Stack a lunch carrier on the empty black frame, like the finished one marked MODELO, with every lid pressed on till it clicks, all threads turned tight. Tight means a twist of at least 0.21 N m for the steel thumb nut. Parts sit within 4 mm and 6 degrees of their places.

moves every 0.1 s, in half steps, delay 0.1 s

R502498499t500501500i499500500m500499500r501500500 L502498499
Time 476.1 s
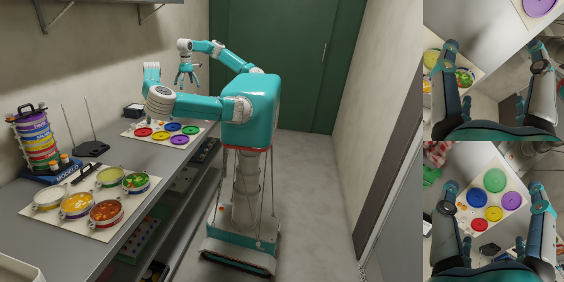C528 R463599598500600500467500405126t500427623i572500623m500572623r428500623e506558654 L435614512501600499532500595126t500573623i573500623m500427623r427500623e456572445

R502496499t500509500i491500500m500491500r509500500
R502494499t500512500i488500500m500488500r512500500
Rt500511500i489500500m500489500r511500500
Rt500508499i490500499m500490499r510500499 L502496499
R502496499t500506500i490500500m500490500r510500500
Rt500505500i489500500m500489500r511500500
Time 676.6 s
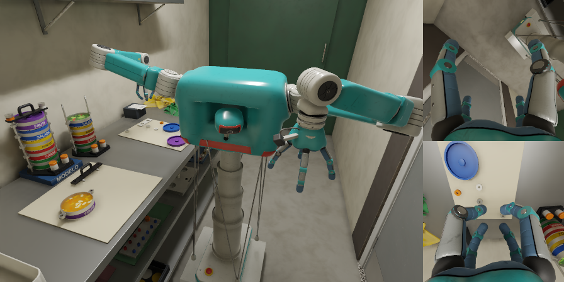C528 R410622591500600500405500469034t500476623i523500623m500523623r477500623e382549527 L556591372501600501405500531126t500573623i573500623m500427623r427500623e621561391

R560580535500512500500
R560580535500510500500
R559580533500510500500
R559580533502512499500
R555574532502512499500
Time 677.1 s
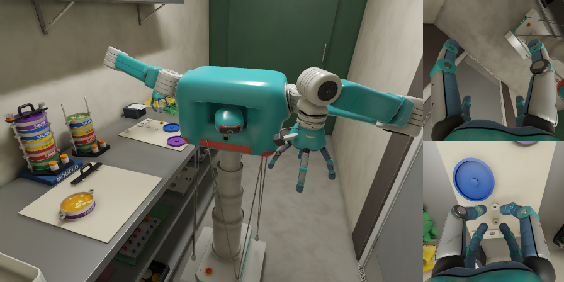C528 R426644600500600500402500479034t500476623i523500623m500523623r477500623e391556547 L556591372501600501405500531126t500573623i573500623m500427623r427500623e621561391

R549566527500510500500
R539550520500506500500
R527532515500504500500
R513516509
hold
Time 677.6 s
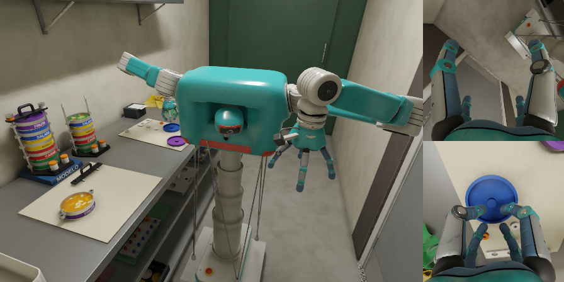C528 R435657605500600499401500485034t500476623i523500623m500523623r477500623e398563558 L556591372501600501405500531126t500573623i573500623m500427623r427500623e621561391

hold
hold
hold
hold
hold
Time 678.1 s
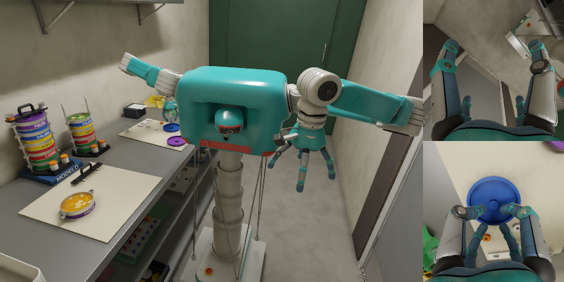C528 R435657605500600500401500485034t500476623i523500623m500523623r477500623e398563557 L556591372501600501405500531126t500573623i573500623m500427623r427500623e621561391

hold
R500514500
R500530500
R500542500
R500548500
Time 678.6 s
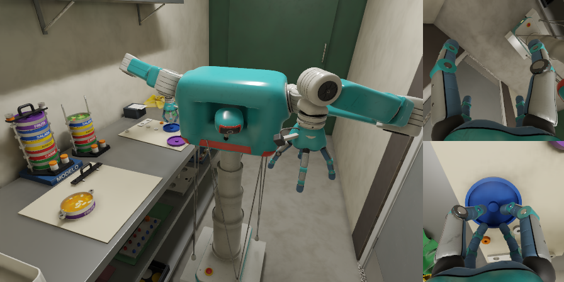C528 R435663605500600499401500485034t500476623i523500623m500523623r477500623e400565559 L556591372501600501405500531126t500573623i573500623m500427623r427500623e621561391

R500542500
R500530500
R500514500
hold
Rt500508500i492500500m500492500r508500500
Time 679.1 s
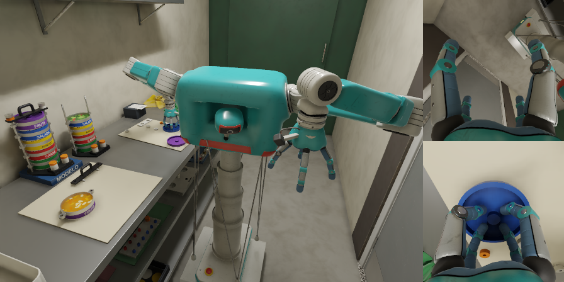C528 R435669605501600500401501485033t500476623i523500623m500523623r477500623e401569561 L556591372501600501405500531126t500573623i573500623m500427623r427500623e621561391

Rt500512500i488500500m500488500r512500500
Rt500512500i488500500m500488500r512500500
Rt500513494i481500491m500481491r519500491
Rt500523484i468500475m500467475r532500475
Rt500529475i461500462m500461462r539500462
